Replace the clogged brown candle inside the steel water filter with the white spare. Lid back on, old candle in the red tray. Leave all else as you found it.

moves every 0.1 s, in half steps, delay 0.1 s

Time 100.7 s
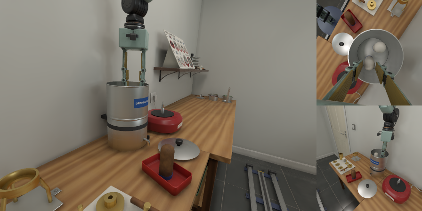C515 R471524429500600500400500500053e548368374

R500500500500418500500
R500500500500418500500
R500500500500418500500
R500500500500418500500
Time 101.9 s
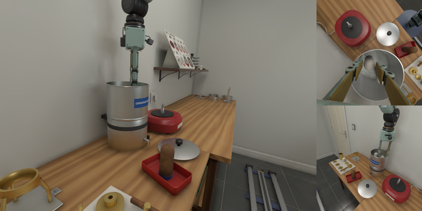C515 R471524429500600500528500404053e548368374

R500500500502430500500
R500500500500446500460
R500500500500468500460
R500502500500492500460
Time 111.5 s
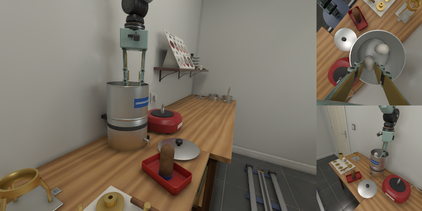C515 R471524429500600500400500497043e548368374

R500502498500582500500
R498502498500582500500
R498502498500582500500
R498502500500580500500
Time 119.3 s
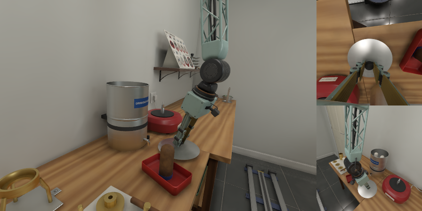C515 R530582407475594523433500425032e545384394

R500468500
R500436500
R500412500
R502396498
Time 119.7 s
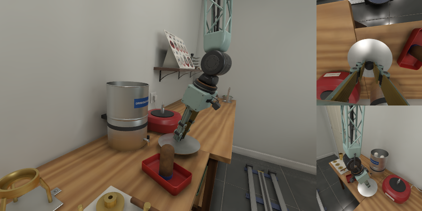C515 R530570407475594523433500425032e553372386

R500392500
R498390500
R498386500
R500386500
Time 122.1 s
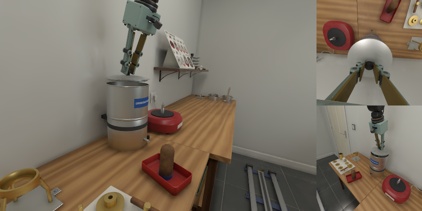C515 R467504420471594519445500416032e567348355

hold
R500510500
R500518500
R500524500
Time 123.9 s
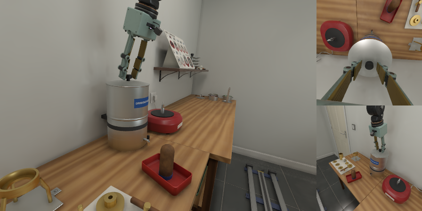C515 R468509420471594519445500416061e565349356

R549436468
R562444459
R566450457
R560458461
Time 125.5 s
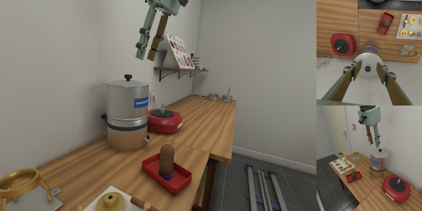C515 R487489407471594519445500416061e589335341

hold
hold
hold
hold
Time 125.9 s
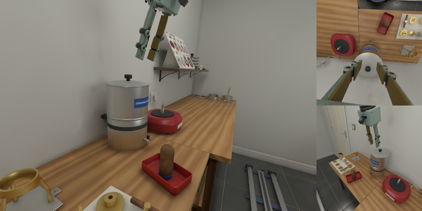C515 R487489407471594519445500416061e589335341

done
